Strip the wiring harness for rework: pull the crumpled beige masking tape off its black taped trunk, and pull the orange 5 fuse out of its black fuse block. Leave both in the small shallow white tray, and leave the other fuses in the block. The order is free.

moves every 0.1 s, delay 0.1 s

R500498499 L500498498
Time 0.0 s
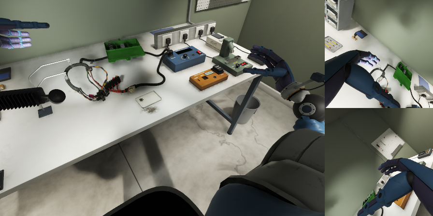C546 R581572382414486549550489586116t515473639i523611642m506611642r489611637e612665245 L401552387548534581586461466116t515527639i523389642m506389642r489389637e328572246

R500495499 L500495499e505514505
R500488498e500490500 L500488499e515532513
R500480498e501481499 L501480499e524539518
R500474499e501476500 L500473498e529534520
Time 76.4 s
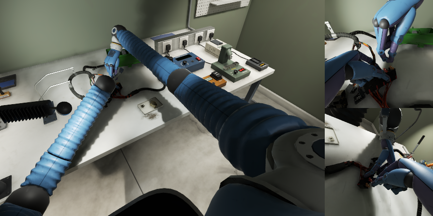C545 R436638450497600495456494410000t516547644i514554642m507535569r491536558e522598383 L435648438527580554585506448001t521465645i514436642m507462568r490464558e401639284

Rt505542482
Rt505540483i510454470m500501497
Rt504534487i508459475r499501498
R500499499t503524492i507464482m500501497r499501497
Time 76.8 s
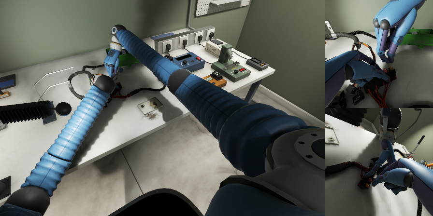C545 R436638449496600495457494410000t517549641i514556642m506537568r491536558e523599382 L436648438528579555586505449001t521465645i514435642m507462568r490464558e401639283

Rt502516494i506468486
R501501498t501509496i504474490m500499500r500499501 L502504498
R502503497t499493499i501489497m500497505r501498506 L502507498
R503506497t499479500i500503502m500499508r501496512 L502511498
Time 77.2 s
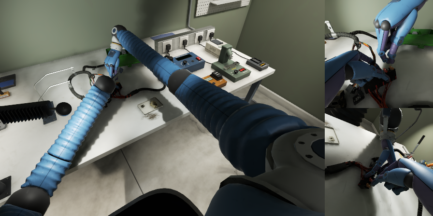C545 R436638449496600495457494410000t518547641i514554642m506537566r490536556e523599382 L436648438528579555586505449001t521465645i514435642m507462568r490464558e401640283

R503507497t498477500i499506503m500499512r501497508 L503514498
R503506497r500499507 L503518498
R502504498t498484498r500499505 L503521498e503504498
R501502499m500500503 L504521498
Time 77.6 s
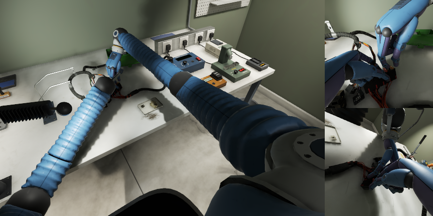C545 R438641449496600495457494410000t518535644i513561645m506533577r492533566e524601383 L436649438528579555586506449001t522464645i514435642m507462568r490464558e401640283

Rt498489498m500501503
L503521498
hold
hold
R498499500
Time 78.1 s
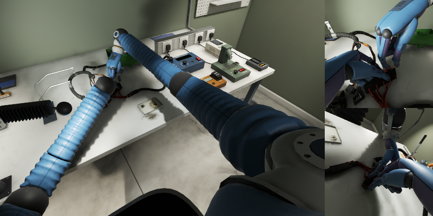C545 R438642449496600495457494410000t519533644i513562645m506533578r491532570e524601383 L435649438527579555585507448001t523464645i514435642m507462568r490464558e400639284

R497499500501499500500 L504521498
R497499500t498490499
hold
hold
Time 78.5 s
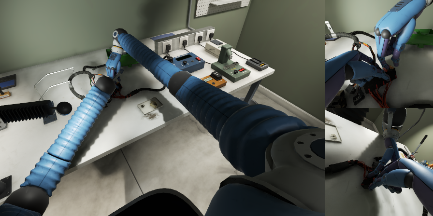C545 R437642449496600496457495410000t518532644i513562645m506533578r491532570e524601383 L436649438527579555585507448001t523464645i514435642m507462568r490464558e400639284

hold
R500498500t498495499i500496500
Rt498496499i500494499
R500498500t498498498i501492498m500502499r500500497
Rt498494499i500497500m500502502r500499500
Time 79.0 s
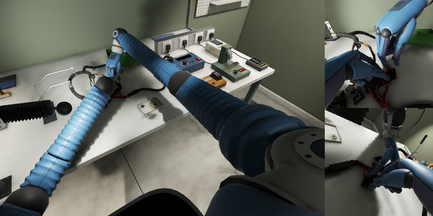C545 R437642450496600496457495410000t518531644i513558645m506533579r491532570e523600383 L436649438527579555585507448001t523464645i514435642m507462568r490464558e400639284

Rt498494498i500500501r500500501
Rt498493499r500500502
hold
Ri500500499m499501502
R499499499499499500500
R500500500498496501500
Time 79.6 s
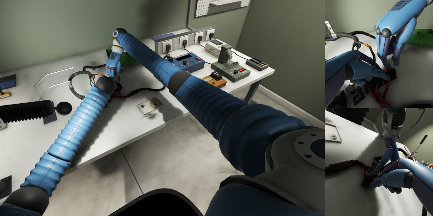C545 R437642450496600496457495410000t518532644i514558646m506534579r491531571e523600383 L436649438527579555585507448001t523464645i514435642m507462568r490464558e400639284

R500502501498492502500
R500504500498494501500
R500505499
R502506499
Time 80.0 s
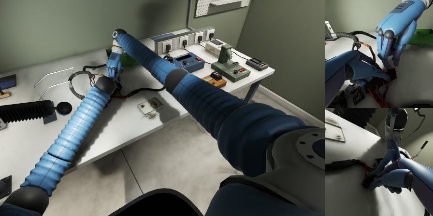C545 R437643450495600492465491407000t518532644i514558645m506534580r491531571e520598383 L436649438527579555585507448001t523464645i514435642m507462568r490464558e400639284

R503505498i501500500m499500501
R502503498t498494500
R501502499i501499500
Rt498495500i501498500m499501500
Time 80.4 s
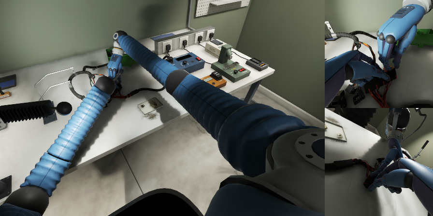C545 R438645450495600492465491407000t517530644i515557644m505534581r491531571e520599383 L436649438527579555585507448001t523464645i514435642m507462568r490464558e400639284

Ri500497499
Ri501497498
Ri501496498
Rt499496501i501499500m499500500
R502502499t499499500i501503501 L503522498
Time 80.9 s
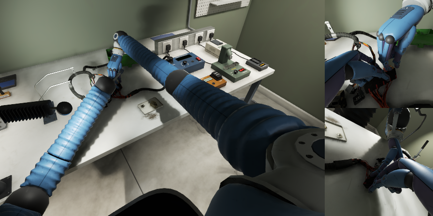C545 R438645450495600492465491407002t516528644i516555643m504534580r491531571e520599383 L436649439527579555585507448001t523464645i514435642m507462568r490464558e401639284

R502503499t499499501
R503504499t499498501m499500500
Rt499498501 L504523498
Rt499496501i501504502m499500500 L504524498
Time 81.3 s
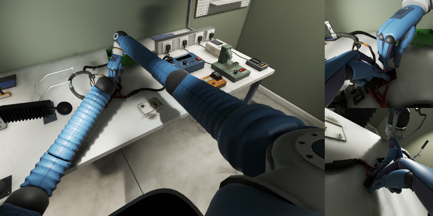C545 R438645450495600492464491407003t516526645i516556644m504534580r491531571e520599383 L436649439527579555585507448001t523464645i514435642m507462568r490464558e401639284

Rt500495500m499500500
Rt500494500m498500500
Rt500493500i501504501 L504525498
hold
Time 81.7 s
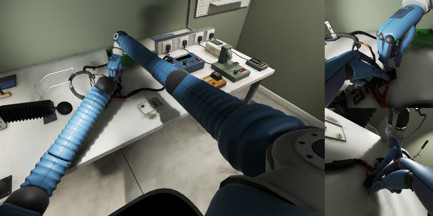C545 R438645450495600492464491407009t515521646i517556644m503534580r491532571e520599383 L436649439527579555585507448001t523464645i514435642m507462568r490464558e401639284

Rt500498500i502498499r500500499
Rt501517500i505484492m498500497r500500497
Rt502537497i507469481m498500496r500500496
R504504499501499499500t503550491i507462472m499500496r500500496
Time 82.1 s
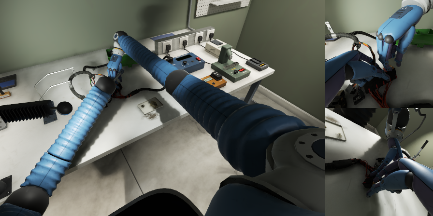C545 R437645450494600492464491407009t515519646i520554643m502534580r491532570e520599383 L436649439527579555585507448001t523464645i515435642m507462568r490464558e401639284

Rt503539491i508466476m499500496r500500496
R502501502t502538491i511462475m499500496r500501496
Ri512461474m500501497
R500500501t502535492i511458473m501501498r500501497
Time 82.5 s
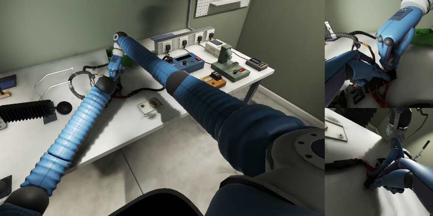C545 R438646450495600493465491407000t515535645i515551640m503532572r491532565e521600383 L436649439527579554585507448001t523464645i515435642m507462568r490464558e400639285

R499497501i511457472m502502498r500501497
R498495502t501534491i511456471r500501497
R498495501i511455470m502502499r500501497
R499495501t500532491i510454469m501502499r500501498
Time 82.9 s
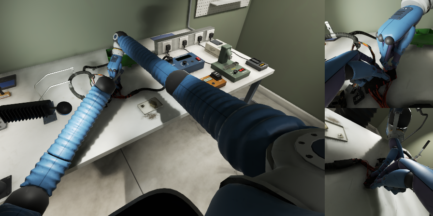C545 R438645450496600493465492407000t515538645i514553641m504533569r491534560e520599383 L436649439527579554585507448001t523464645i514435642m507462568r490464558e400639284

Rt500532492m501502499r500502498
Ri510453468m501502498
Rm500501498
R499494501t499531492m501502498
R498492501t498531492i509452467
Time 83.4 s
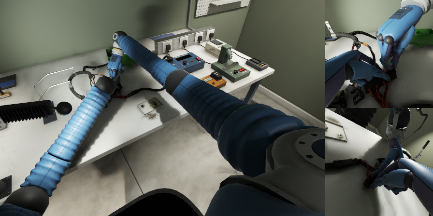C545 R438645450496600493465491407000t515539644i515553641m505535568r491536558e520599383 L436649439527579555585507448001t523464645i514435642m507462568r490464557e400639284

hold
Rt499535491i510449466
Rt506538490i509453471
Rt507537490
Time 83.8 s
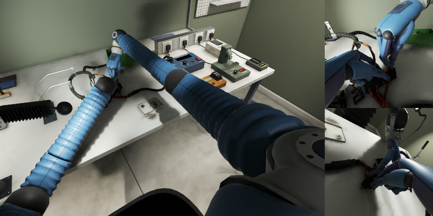C545 R437643450495600493465492407000t511541643i516549640m505537567r491536558e520598383 L436649439527579555585507448001t523464645i514435642m507462568r490464557e401639284

Ri508457473 L503525498
R500499499502501499500t505525494i506463479m501499502r500499503
R499497498504502498500t504504499i502485493m501496506r500496508
R499497498503502498500t503491501i500501500m501498512r500497508
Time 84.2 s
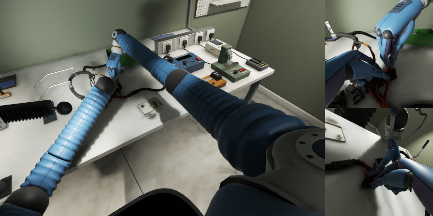C545 R437643450496600495464494407000t512540644i516549642m506536567r491535559e520598383 L436649439527579555585507448001t523464645i514435642m507462568r490464557e401639284

Rt502491500i499505500r500499507
Rt500494500r500499506
Rm500501506
Rm500500503
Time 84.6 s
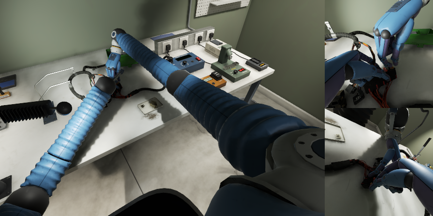C545 R437642450497600496463496407000t517532644i515553642m506533576r491532569e521599383 L436649439527579555585507448001t523464645i514435642m507462568r490464557e400639284

Rm500500503
Rm500500503
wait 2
R499501498
R499504497
R500506497
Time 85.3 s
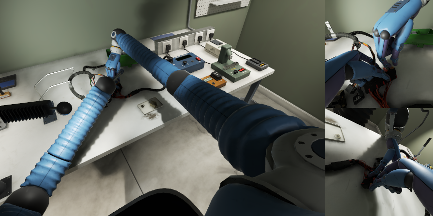C545 R437642450497600497463496407000t516532644i515553642m506533577r491531570e521599383 L436649439527579555585507448001t523464645i514435642m507462568r490464557e400639284

R501505498
R501505498
R501504498
R501504499t498498500
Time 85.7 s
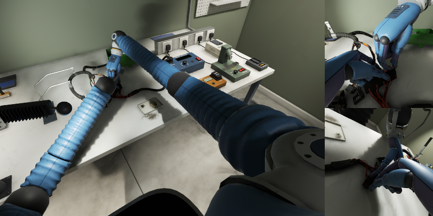C545 R437645449497600497463496407000t516532644i515552642m506533577r491531570e522601383 L436649439527579555585507448001t523464645i514435642m507462568r490464557e400639284

Rt498498500
Ri500502501
Rt497498500
Rt499507500i501496499m500502503
R500504498t500528496i503479489m501502500r500501497
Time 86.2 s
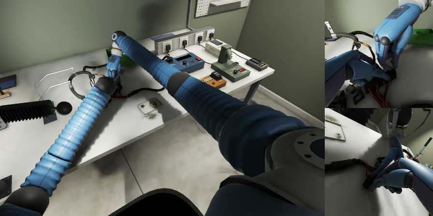C545 R437645449497600496463495407000t516531644i515552641m506532577r491531570e522601383 L436649439527579555585507448001t523464645i514435642m507462568r490464557e400639284

R500505498t503546489i506465478m501501498r500500496
Rt504552485i508461473m501500496r500500496
R500504499m500500496r500501496
Ri508460473m500500496r500501496
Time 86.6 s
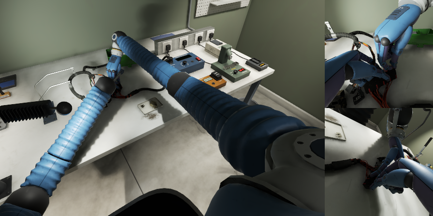C545 R437645449497600496463496407000t516536644i515550640m507534575r491532566e522601383 L436649439527579555585507448001t523464645i514435642m507462568r490464557e400639284

Rm500500496
Rr500501497
Rm501500496r500501497
hold
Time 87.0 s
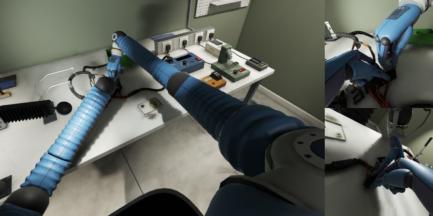C545 R437645449497600496463496407000t515536644i515551641m506534574r491533562e522601383 L436649439527579555585507448001t523464645i514435642m507462568r490464557e400639284

Rr500501497
R497495499501500500500
R483451506501500502500
R468400514502500505500i508459472m500500496r500502499
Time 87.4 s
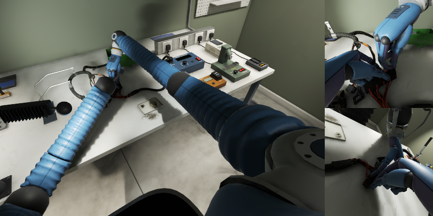C545 R437645449497600497463496407000t515537644i515551641m507534573r491534559e522601383 L436649439527579555585507448001t523464645i514435642m507462568r490464557e400639284

R471406511t504547484i508459473m500500496
R488459504501500501500r500501499
R499496501i508458472
R501501501t505547483i509457471m501500496
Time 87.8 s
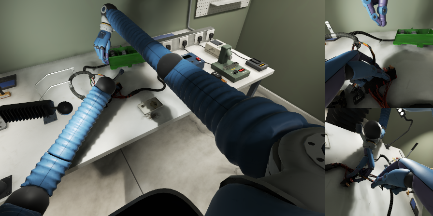C545 R428614454492600499463496407000t515542643i515551641m506535572r491536558e512583386 L436649439527579555585507448001t523464645i514435642m507462568r490464557e401639285

Re500495500 L504525498
hold
R500500499t504543484i508458473m500500496 L503525498
Rt503535489i507464479r500501498
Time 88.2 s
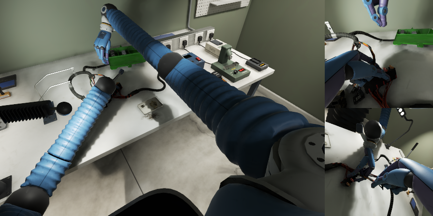C545 R428615454492600499463496407000t516543643i515551641m507535572r491536557e513582386 L436649439527579555585507448001t523464645i514435642m507462568r490464557e400639284

R500499500t502526493i505470485m500500496r500501497 L499499500500500500500
R500498500t502517496i504477490m500501497r500501497
Rt501508498i502485495r500501497 L501501500
Rt500499499i501493499m500501497
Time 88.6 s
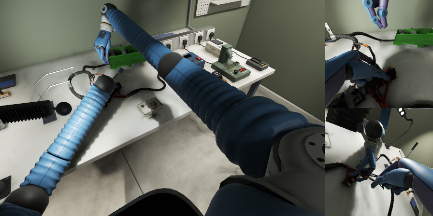C545 R428615453492600498463496407000t516542642i514551642m506536570r491537555e513582385 L435648438527580554585507447001t522464645i514435642m507462567r490464558e401639283

Rt500495499i501496500r500500502
Rr500499505
Rm500500501r500498507
Ri500496499m500499502r500498506
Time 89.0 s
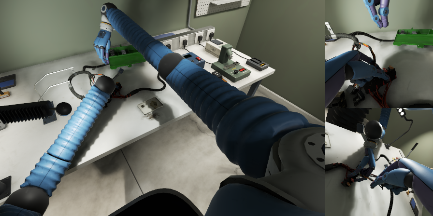C545 R428614453492600499463496407000t518541643i515552643m506536569r491536557e514583385 L436648438527579555585507448001t522464645i514435642m507462568r490464558e401639283

Rm500499503r500498504
Rm500500503
Rr500499502
Rm500500503
Rr500500502
Rr500500501
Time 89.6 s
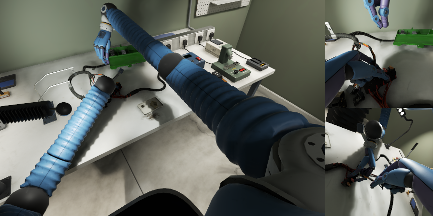C545 R428614453492600499463496407000t518541643i514552643m506535572r491533564e514583385 L436648438527579555585507448001t522464645i514435642m507462568r490464558e401639283

Rm499500502
hold
hold
Ri501496499
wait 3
Rm499501501
hold
Ri501495499
hold
Rt499496498
Rt499495498i501496499
Rm499500502r500499501
Rt498494498i500496499m499500503r500499502
Rr500499502
Rt498493498m500500503r500500502
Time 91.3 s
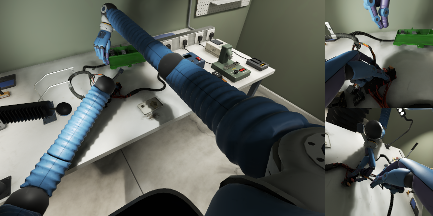C545 R428615453492600499463496407000t518542643i516553644m504534575r491532566e514583385 L436648438527579555585507448001t522464645i514435642m507462568r490464558e401639283

Ri500496499
Rm500500503r500500502
hold
Rt499492498i501496499m499501502
hold
Rr500500501
Rt498492498m499500501
hold
Ri501496499
hold
Rm499500500
Rr500500499
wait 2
Ri501496499
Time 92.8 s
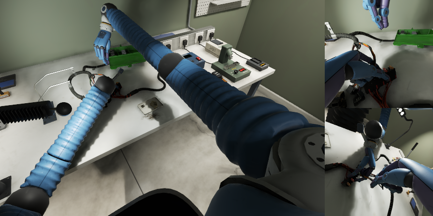C545 R428615453492600499463496407000t518542643i519553645m502534579r491532569e514583385 L436648438527579555585507448001t522464645i514435642m507462568r490464558e401639283

Rm499500500
hold
hold
hold
Rt498491498
hold
hold
hold
Rt498492498
hold
hold
Ri500497499m499500500
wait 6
Rm499500500
hold
hold
Ri500496499m499500500
Rr500500499
Rm498500500
hold
Rr499499500
Ri500497498
hold
Ri500496498
Rt498494497i501494498m499501499r500500499
R501501497m498500498r499500498
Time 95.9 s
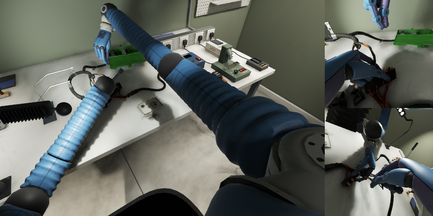C545 R428615453492600499463496407000t519542643i521553644m500534579r489532569e514583385 L436648438527579555585507448001t522464645i514435642m507462568r490464558e401640283

R506514496496500501500t497490498i500496499m499500499r499500499 L502503498
R511529494491501502500t497483498i499502499m499500501r500499501 L502506498
R513538494488501502500t497479499i500505500m500500503r500500502 L502508498
R513538494487500503500i500506500r500500502 L503510498
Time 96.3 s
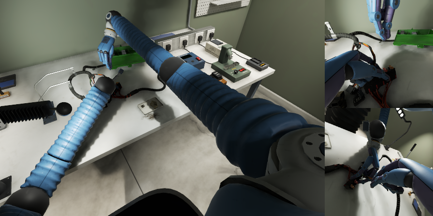C545 R431623451490599490462487408000t518541643i522554644m499534578r488532568e515587385 L435649438527579555585507448001t522464645i514434642m507462568r490464558e401640283

R512535494487500502500t497483499r500499501e488496496 L503513498
R511531495489501502500t498489499m500501502r500499501e488490499 L503515498
R508523496494501501500t498492499e491493498 L503517498
R506516496t498494499 L503519498
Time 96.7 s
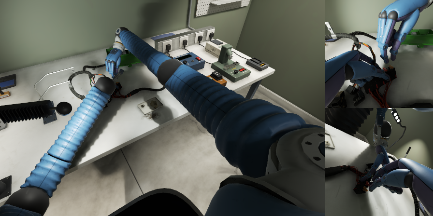C545 R435637449487596474463471412000t517532644i522560645m499534580r488532570e513588384 L435648438527579555585508448000t523463645i514434642m507462568r490464558e401640283

R503509496t498495499 L503520498
Rt499496500
Rr499500500
R500498498
Rt499499500
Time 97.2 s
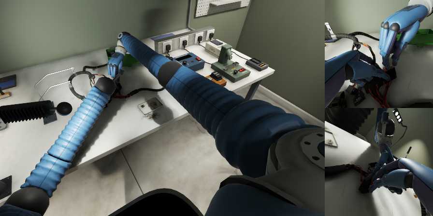C545 R436642449487595473462470412003t516529644i522560645m499534581r488532571e513590384 L435649438526579555584509447000t523463645i514434642m507462568r490464558e401640283

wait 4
R500498498r501500499
Rt499500500
hold
hold
